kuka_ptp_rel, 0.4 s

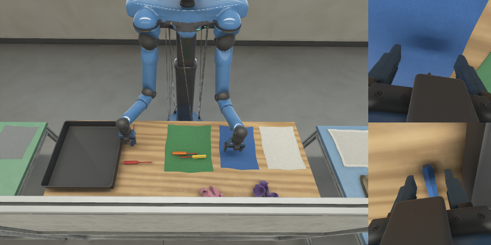R joints 22 10 96 0 -106 -26, 467 -375 52, 1 0 -100, 5 -100 0, 51. L joints 12 16 89 0 -106 -12, 523 312 59, 0 0 -100, 0 -100 0, 94. Torso joints 756. Base. Camera 1092 -19 1278, -54 1 -84, 0 100 1

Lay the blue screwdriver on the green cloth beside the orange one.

R: PTP_REL {A1 -0.11, A2 -0.16, A3 -1.61, A4 -0.11, A5 1.54, A6 0.08}
